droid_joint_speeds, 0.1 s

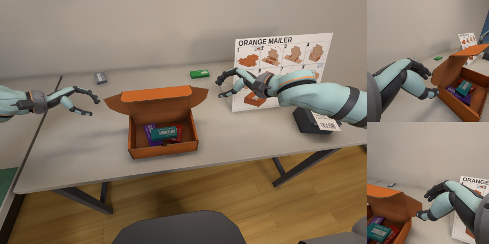R joints 36 78 -36 127 54 -39 99, 484 -188 236, 21 66 -72, 97 -9 20, 36, tips 13 15 105, 18 63 105, 3 64 105. L joints 49 77 -55 99 -53 36 162, 503 217 190, -15 -71 -69, -94 33 -12, 36, tips 13 -15 104, 18 -64 105, 3 -64 105. Torso joints 287. Base. Head -8 49. Camera 111 -11 586, 59 -10 -80, -15 -99 1

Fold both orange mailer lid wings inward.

[0.31, 0.13, -0.48, -0.54, 1.02, 0.80, -0.82, 0.56, 0.000, 0.000, 0.000, 0.000, 0.000, 0.000, 0.000, 0.000, 0.000, 0.37, 0.11, -0.58, 0.01, 0.88, -0.66, 0.21, 0.55, 0.000, 0.000, 0.000, 0.000, 0.000, 0.000, 0.000, 0.000, 0.000, -0.006, 0.000, 0.000, 0.00, 0.00, 0.00]
